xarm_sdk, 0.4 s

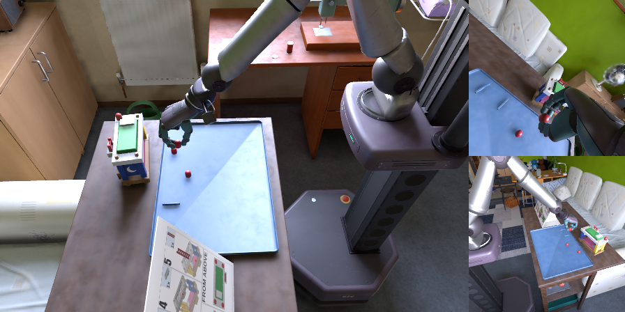R 627 50 168, 4 1 -100, 99 10 4, 14, tips 15 32 125, 24 61 125, 6 61 126, -10 40 66, -22 39 60. Base. Camera 478 681 872, -1 -63 -77, -100 2 -1
arm.set_servo_cartesian([626.7, 50.1, 167.7, 177.6, -0.1, 95.7])
arm.set_gripper_position(124)
arm.move_thumb(15.0, 32.1, 124.6)
arm.move_index(24.0, 61.1, 125.1)
arm.move_middle(6.1, 61.0, 125.5)
arm.move_ring(-9.8, 40.1, 66.3)
arm.move_little(-21.6, 38.9, 59.8)
base.move(0.0, 0.0, 0.0)

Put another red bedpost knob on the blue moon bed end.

arm.set_servo_cartesian([751.1, 64.1, 183.4, 177.8, 0.0, 96.9])
arm.set_gripper_position(102)
arm.move_thumb(15.0, 34.0, 123.6)
arm.move_index(23.5, 60.8, 125.3)
arm.move_middle(6.1, 60.4, 125.4)
arm.move_ring(-9.8, 40.1, 66.4)
arm.move_little(-21.4, 39.0, 59.9)
base.move(-0.1, 0.0, 0.0)
